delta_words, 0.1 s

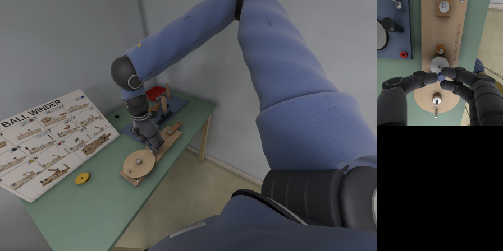R -184 503 369, 0 100 -1, 86 0 -50, 4, tips 0 -16 158, 15 11 160, -15 11 160. Base. Camera 577, 0 70 71, 100 0 0

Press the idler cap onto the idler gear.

R right 2 down 3 away 5 tipaway 0 close 4t500503498i500497499m500499499 B500500500
